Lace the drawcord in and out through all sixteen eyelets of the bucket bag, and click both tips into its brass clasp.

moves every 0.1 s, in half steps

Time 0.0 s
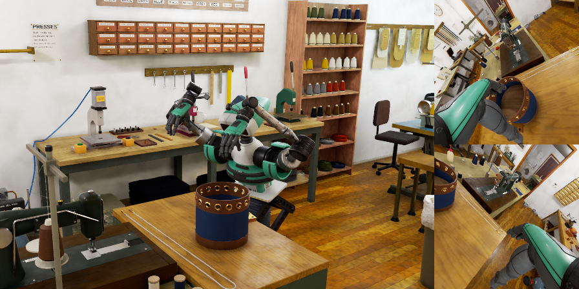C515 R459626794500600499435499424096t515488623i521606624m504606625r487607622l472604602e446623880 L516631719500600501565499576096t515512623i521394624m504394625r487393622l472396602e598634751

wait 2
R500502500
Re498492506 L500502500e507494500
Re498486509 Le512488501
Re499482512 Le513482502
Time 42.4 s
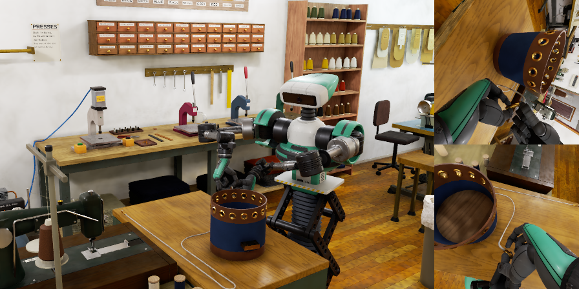C515 R518669709556583491420550466008t519530606i519560608m506544564r490542556l478541552e490630804 L519672716413486452487414549000t515463624i516444625m507455563r490458556l478458551e594632686

Rt499499500m500498507r500500505l501498505
Rm500499507r500499504l500499503
Rm500500506r500499507l501497504
hold
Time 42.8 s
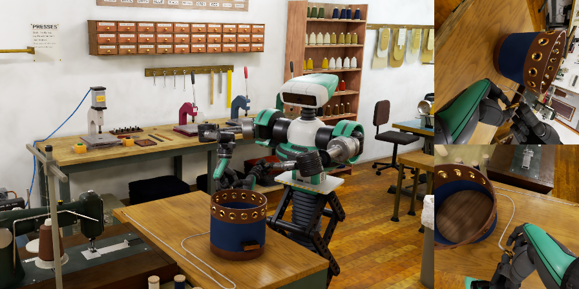C515 R518669709556583491420550466009t518530606i518564608m506543572r490541561l478540556e490630804 L519672716413486452487414549000t515463624i516444625m507455563r490457556l478458551e594632686

R500498500r500499505l501499503
R494490501m500500501r500500502
R489482502m500500501
R485478504l500501501
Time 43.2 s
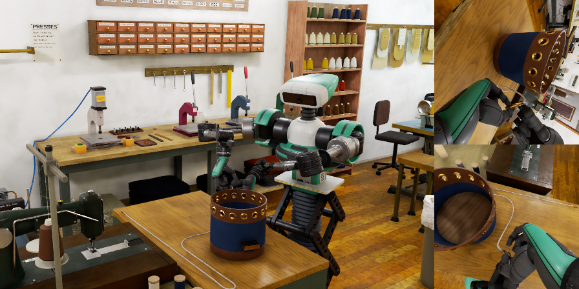C515 R517666709556583491420550466009t518530606i518564608m506543574r490541566l479539559e490630805 L519672716413486452487414549000t515463624i516444625m507455563r490457556l478458551e594632686

R485476504
R486476502
R487478500
R492488501
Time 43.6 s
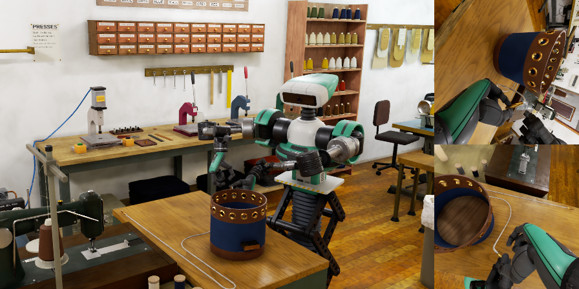C515 R514662710556583491420550466009t518530606i518564608m506543574r490541566l478539559e490628805 L519672716413486452487414549000t515463624i516444625m507455563r490457556l478458551e594632686

hold
hold
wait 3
Lt503491497
hold
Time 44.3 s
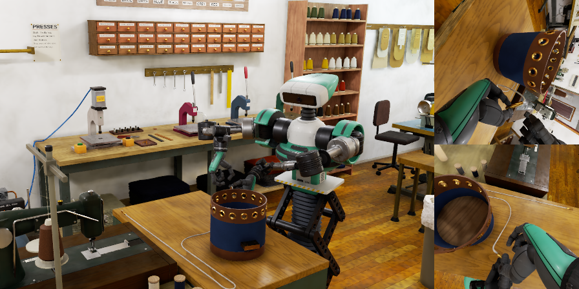C515 R514662710556583491421550466009t518530606i518564608m506543574r490541566l478539559e490628805 L519672716413486452487414549000t515463624i516444625m507455563r490457556l478458551e594632686

hold
hold
hold
Rt500497505i498504506
Rt500486514i497517515
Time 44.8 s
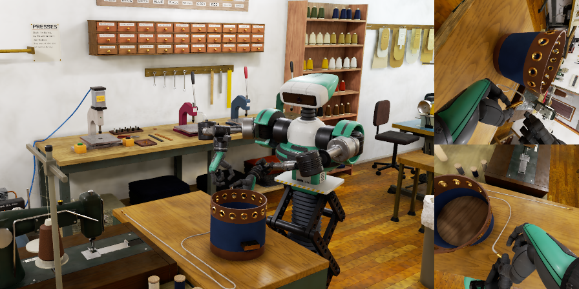C515 R514662710556583491421550466010t518530607i518565609m506543574r490541566l478539559e490628805 L519672716413486452487414549000t516463624i516444625m507455563r490457556l478458551e594632686

Rt501474518i497532516
Rt499465513i499536509
Rt498470504
Rt497482499
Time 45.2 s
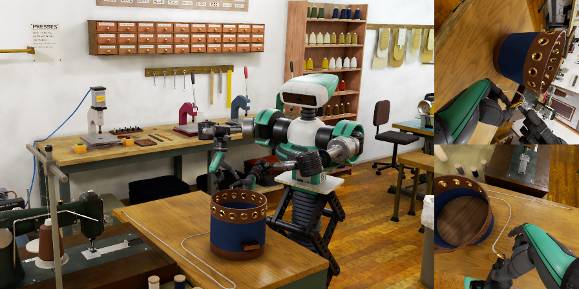C515 R514662710556583491421550466064t517495625i515603624m506544574r490541566l478539559e490628805 L519672716413486452487414549000t516463624i516444625m507455563r490457556l478458551e594632686

hold
hold
R500498500499502502500t500506501i500498501 L501498498509496502500e508524496
R497494500499504502500t500512501i500492501 L501498498518490506500e512540494
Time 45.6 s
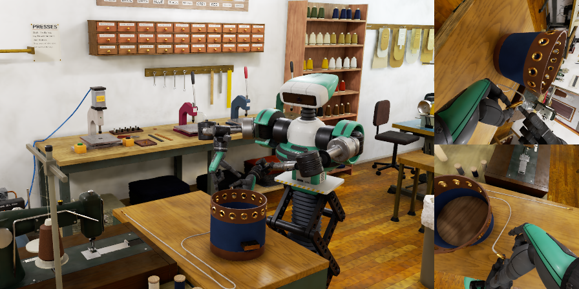C515 R513662710555583491420550466070t515489623i515605624m506544574r490541566l478539559e490628805 L519672716414487451487413547000t516463624i516444625m507455563r490457556l478458551e594634686

R493490500498506503500t500515501i500489501 L502498497528482509500
R489486502498508503500t500513500i500488501 L501494496539476512500e506520499
R486486502498508503500t500512500i500487500 L501490496543474513500
R486488502496508505500t500513500i500487500 L501490496545472514500
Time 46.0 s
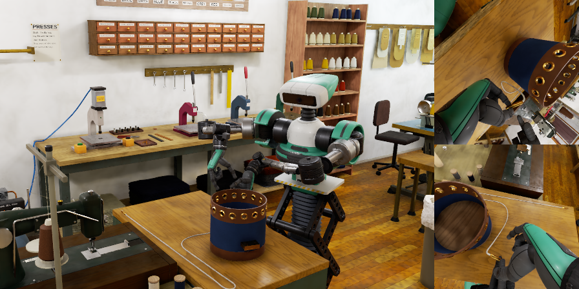C515 R511660710553584487417548470046t515506624i515590626m506544574r490541566l478539559e490628806 L520671714424496435488403521000t516463624i516444625m507455563r490457556l478458551e596639686

R486488502498510506500t500514500i500489500 L499490494544470515500
R484488501498510506500t500513500i500488500 L499488494544470515500
R483490502498508503500t500510500i500488500 L499488494545472514500
R483490502498508503500t500508500i500488500 L499488494543470513500
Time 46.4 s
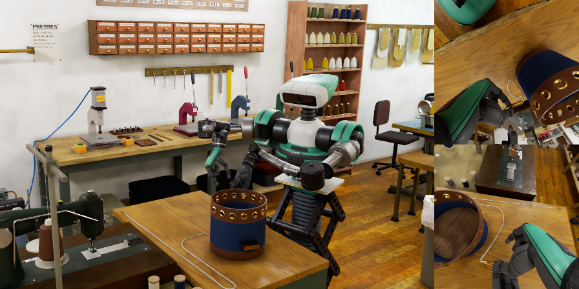C515 R508657710549585482414544474023t515522625i515575625m506544574r490541566l478539559e490627807 L520670712440512421498401486000t516463624i516444625m507455563r490457556l478458551e598645686

R483490502498508503500t500508500i500488500 L498486493542470514500e506516502
R485490504498508503500t500501499i500496499 L499486492542470514500e506496492
R485490504496508502500t500507498i501492498m500500497r500500498l501500498 L498486489543470513500e508480483
R486490502496508502500t500502500i500498500m500500501r500499500l501500500 L498486489543470513500e510474480
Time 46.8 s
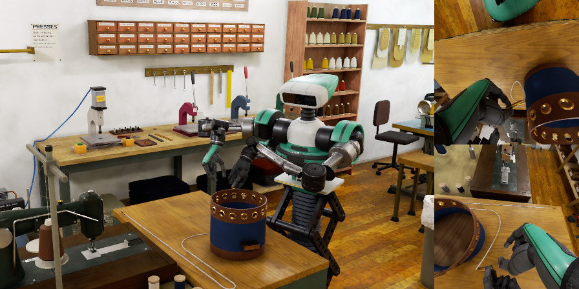C515 R505656711546586478412542478013t515527624i515566625m506544574r490541566l478539559e490626809 L520668711454530416511409460000t516463624i516444625m507455563r490457556l478458551e599646685

R484490501496508502500t500501500i500498500m500500501 L498486489543470513500e513472477
R486490502498508503500t500503499i500496499m500500499r500500499l500500499 L498486486543468513500e516486479
R486490502498508503500t500501500i499500500m500500501r500500501l500500501 L498484483543468513500e518500483
R486488502495508504500t500502500i500498500m500500499r500501500l500500501 L496484482543468513500e522496481
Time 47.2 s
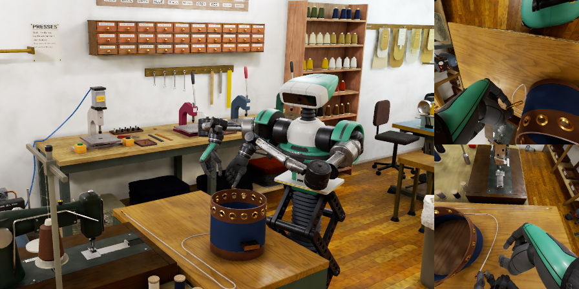C515 R501653711543586472410540483006t515531623i516561624m506543573r490540565l479539558e490625810 L520666708471556422534430437000t516463624i516444625m507455563r490457556l478458551e602642681

R487490500495508504500t499498501i499503501m500500501r500500501 L496484482543470513500t500491497e520500483
R489492502496508502500t500500501i500499500 L496484482544470511500e520512487
R492492501496508502500t500505499i501495499m500500498r500500498l500500498 L495486481544468511500
R493490500496506502500t500501500i500499500m500500501r500500501l500500499 L490482480543468510500
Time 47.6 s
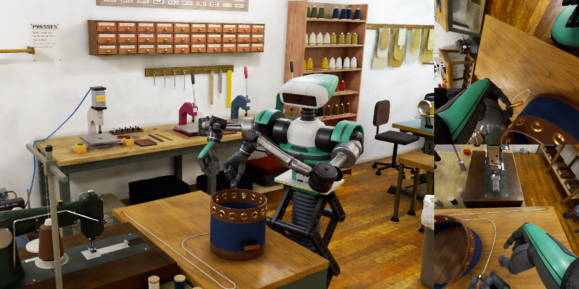C515 R498652711540586467408537487006t515531624i516561625m506543573r490540566l479539559e490625812 L520663704482577439555456429000t515463624i516444625m507455563r490457556l478458551e606644678

R496492499496506502500t500499500i500502500r500500501l501500500 L489482479541466509500
R498494499496508502500i499504501r500500501l500500501 L489482479543466510500
R501496496495508504500 L487482478544466508500
R503494492495506504500 L483484477542468507500
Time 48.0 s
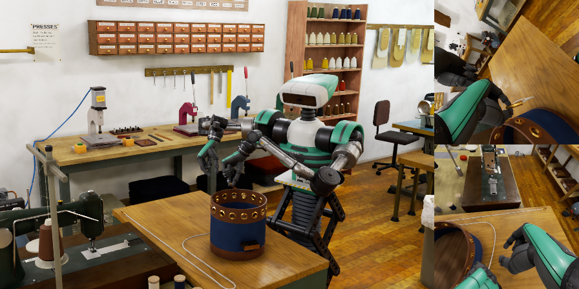C515 R497650710537585463407536491008t515531624i515563625m507543575r490540566l479539559e490625812 L518661701489591459572480434000t515463624i516444625m507455563r490457556l478458551e608648678

R506496492496506502500 L480484477542468507500
R506496492496506502500 L478482476542466507500
R509496492495506504500 L478482476541466506500t502491498e508500496
R511494488495506504500 L475484476541466506500e509494492
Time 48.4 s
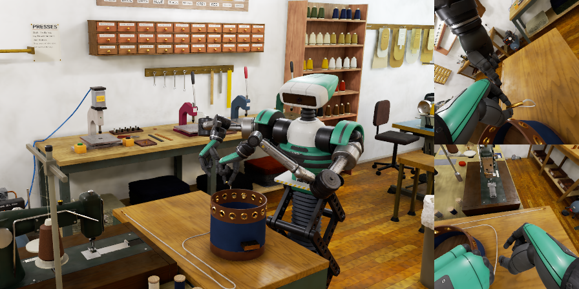C515 R498649708533584458406533494008t515530624i515563625m507543575r490540566l478539559e490625811 L513657697491599491589504454000t515463624i516444625m507455563r490457556l478458551e609650679

R514494485495508504500 L474484475544466505500e507502498
R514494485495508504500 L474486475544466505500e502510504
R514494485495506504500 L475488476540468503500e505500496
R514496485494504501500 L479488479536470502500e508496493
